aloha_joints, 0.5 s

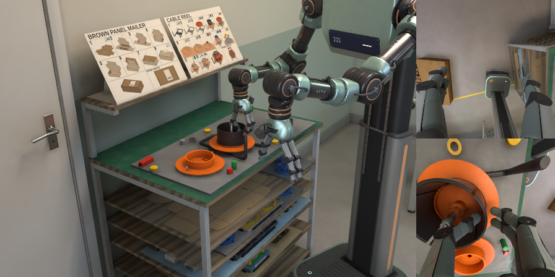R joints -12 31 109 35 -95 -100, 359 -349 104, -1 7 -100, -35 93 7, 16, tips 0 -17 145, 12 16 146, -12 16 147. L joints 53 0 54 0 -107 90, 657 236 269, 0 0 -100, 0 -100 0, 126, tips 0 75 145, 12 -74 147, -12 -74 147. Torso joints 903. Base. Camera 1404 1114 853, -47 -79 -40, -85 53 -4
[0.920, -0.002, 0.945, -0.002, -1.865, 1.572, 1.00, 0.000, 0.075, 0.145, 0.012, -0.074, 0.147, -0.012, -0.074, 0.147, -0.205, 0.548, 1.906, 0.608, -1.650, -1.751, 0.13, 0.000, -0.017, 0.145, 0.012, 0.016, 0.146, -0.012, 0.016, 0.147, 0.903, 0.000, 0.000, 0.000]

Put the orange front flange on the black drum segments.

[0.921, -0.002, 0.944, -0.002, -1.864, 1.572, 1.00, 0.000, 0.075, 0.145, 0.012, -0.074, 0.147, -0.012, -0.074, 0.147, -0.188, 0.610, 1.975, 0.677, -1.709, -1.680, 0.14, 0.000, -0.019, 0.146, 0.012, 0.017, 0.147, -0.012, 0.017, 0.147, 0.903, 0.000, 0.000, 0.000]
